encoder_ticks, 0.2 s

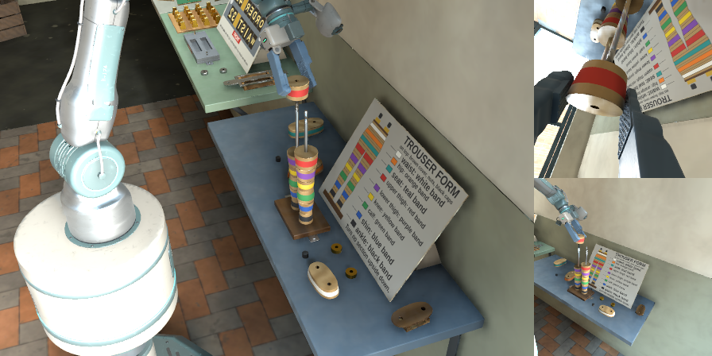R joints -15 15 100 -44 75 111, 544 -31 370, 12 -66 -74, 99 17 0, 55. Torso joints 109. Base. Camera -8 -1138 1041, 29 74 -60, 92 -39 -4
1873,2219,3182,1551,2905,3311,55,109,0,0,2048

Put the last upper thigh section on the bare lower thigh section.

1872,2225,3196,1548,2892,3326,46,109,0,0,2048
